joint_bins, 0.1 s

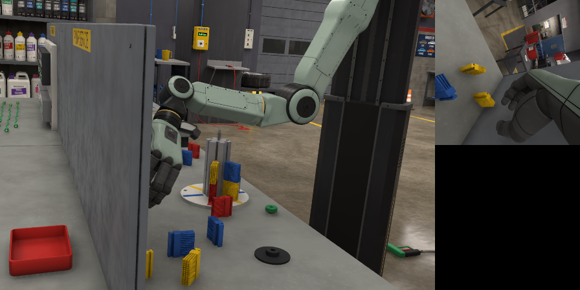R joints 36 20 80 39 -74 -105, 652 -256 163, 43 -29 -86, 56 83 -1, 33, tips 20 30 148, 31 82 150, 8 82 150, -13 48 79. Torso joints 785. Base. Camera 1390 374 510, -83 -51 -23, -54 84 7

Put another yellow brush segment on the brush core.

123 132 118 131 133 122 71 128 128 128 128 128 128 128 128 128 128 128 128 128 128 128 128
